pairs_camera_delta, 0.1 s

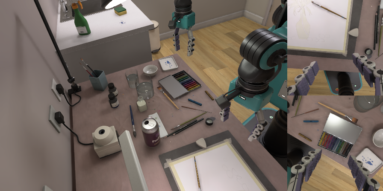R 178 -207 842, 15 73 66, -61 -46 65, 66. L 278 89 554, 15 71 68, -56 -51 65, 83. Camera 1408, -14 -71 -69

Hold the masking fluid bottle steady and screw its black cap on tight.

R: position x=-3 y=+7 z=-1 rotation rx=-7.2 ry=-3.7 rz=-3.9 grip=-18 | L: position x=-4 y=-10 z=+44 rotation rx=+1.4 ry=+6.6 rz=+7.0 grip=-29
